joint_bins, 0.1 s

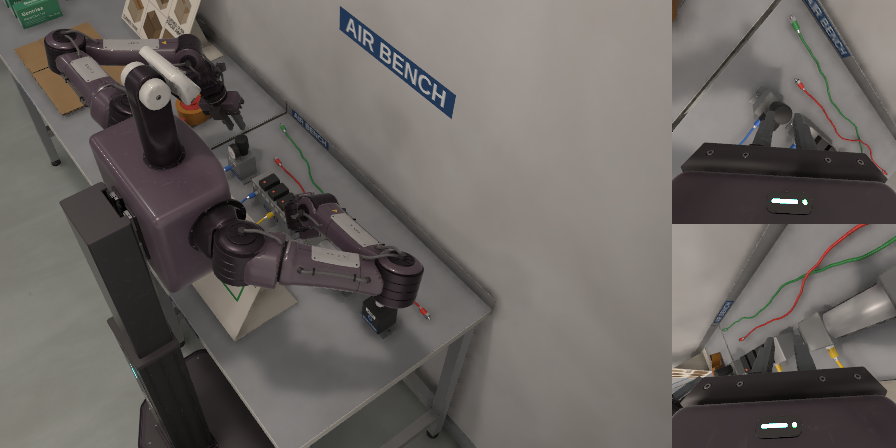R joints 79 45 -107 131 -36 -44 2, 391 -6 146, 47 43 -77, -34 -72 -60, 27. L joints 69 98 -78 126 -63 -7 -24, 396 373 181, 31 -9 -94, 58 -77 27, 27. Torso joints 831. Base. Camera -245 -933 1513, 38 50 -78, 80 -60 1

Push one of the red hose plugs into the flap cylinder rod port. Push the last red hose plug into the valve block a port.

130 131 133 127 103 126 153 63 130 107 132 117 110 122 147 62 128 128 128 128
